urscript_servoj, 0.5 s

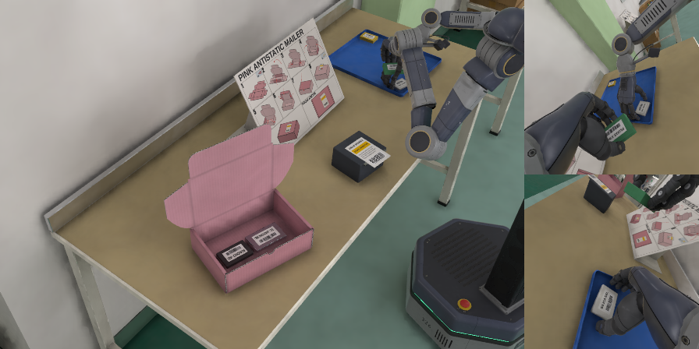R joints 5 57 -68 50 85 -62 -62, 519 78 19, 0 2 -100, -6 100 2, 73, tips 15 3 125, 21 92 126, 4 91 125, -12 92 122, -28 93 108. L joints 76 38 -73 119 56 -76 -13, 447 193 173, 17 -12 -98, -80 56 -21, 35, tips 14 -11 125, 21 -62 126, 4 -60 126, -13 -59 122, -27 -57 110. Torso joints 596. Base. Camera -686 1440 1241, 60 -39 -69, -54 -84 1
servoj([0.0831, 0.9862, -1.1849, 0.8798, 1.4753, -1.0880, -1.0861]) # right
rq_move(60) # right
set_thumb([0.015, 0.003, 0.125]) # right
set_index([0.021, 0.092, 0.126]) # right
set_middle([0.004, 0.091, 0.125]) # right
set_ring([-0.012, 0.092, 0.122]) # right
set_little([-0.028, 0.093, 0.108]) # right
servoj([1.3324, 0.6624, -1.2662, 2.0855, 0.9747, -1.3181, -0.2204]) # left
rq_move(162) # left
set_thumb([0.014, -0.011, 0.125]) # left
set_index([0.021, -0.062, 0.126]) # left
set_middle([0.004, -0.060, 0.126]) # left
set_ring([-0.013, -0.059, 0.122]) # left
set_little([-0.027, -0.057, 0.110]) # left
set_torso([0.596])
set_base([0.000, 0.000, 0.0000])

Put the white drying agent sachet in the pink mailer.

servoj([0.0852, 0.9810, -1.1833, 0.8754, 1.4781, -1.0859, -1.0967]) # right
rq_move(125) # right
set_thumb([0.015, 0.009, 0.124]) # right
set_index([0.021, 0.083, 0.126]) # right
set_middle([0.004, 0.081, 0.125]) # right
set_ring([-0.012, 0.082, 0.122]) # right
set_little([-0.028, 0.079, 0.110]) # right
servoj([1.3306, 0.6645, -1.2643, 2.0846, 0.9762, -1.3186, -0.2193]) # left
rq_move(202) # left
set_thumb([0.013, -0.033, 0.122]) # left
set_index([0.021, -0.051, 0.122]) # left
set_middle([0.004, -0.055, 0.124]) # left
set_ring([-0.013, -0.054, 0.120]) # left
set_base([0.000, 0.000, -0.0001])
